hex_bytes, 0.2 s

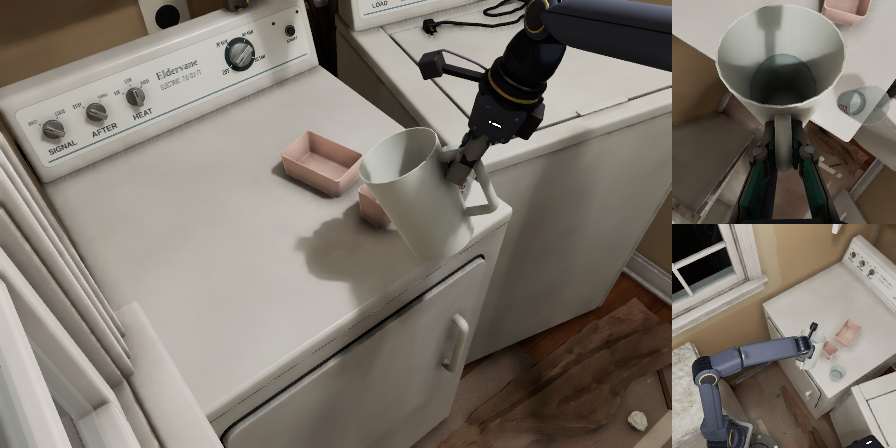R 146 491 529, -28 96 9, 33 1 94, 12. Camera 1618, -2 75 66, 100 3 0

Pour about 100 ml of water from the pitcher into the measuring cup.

75E89D7AA797735991FEE
